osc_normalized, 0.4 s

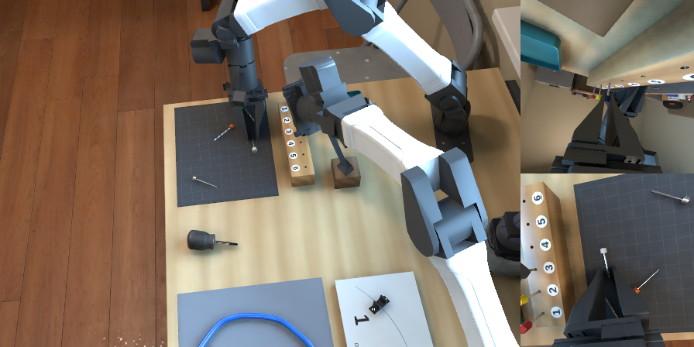R 473 -260 16, -8 44 -89, 98 20 0, 18. L 375 -254 61, 41 -68 -61, 85 52 -1, 8. Camera 364 576 1045, 7 -58 -81, -100 -4 -5

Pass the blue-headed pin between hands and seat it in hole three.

[0.000, 0.000, 0.000, 0.000, 0.000, 0.000, 0.51, -0.001, 0.002, -0.013, -0.005, -0.003, 0.000, 0.35]
